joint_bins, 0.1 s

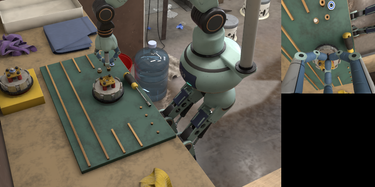R joints 6 15 109 1 47 -135, 431 -45 134, 0 0 -100, -62 78 0, 7, tips 0 -12 132, 10 6 133, -10 6 133. Torso joints 228. Base. Camera 785 989 940, -33 -67 -67, -90 44 0

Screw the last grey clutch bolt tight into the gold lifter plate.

119 129 126 126 128 108 0 128 128 128 128 128 128 128 128 128 128 128 128 128
